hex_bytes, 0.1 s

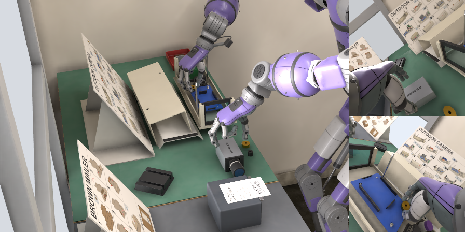R 7 923 1659, 0 100 0, -87 0 -49, 20, tips 10 28 124, 25 62 126, 6 65 126, -10 43 55. L 105 917 1323, 0 100 0, 97 0 23, 70, tips 15 -4 125, 24 -89 126, 7 -90 125, -10 -41 66. Base. Camera 959, -3 53 85, 100 6 0

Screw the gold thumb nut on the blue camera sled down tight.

7FA7FF7F4800800800B2D80C7F98008008237FB8008008008007F381A800800800800800800442800800800800800800800800800800800800800800800
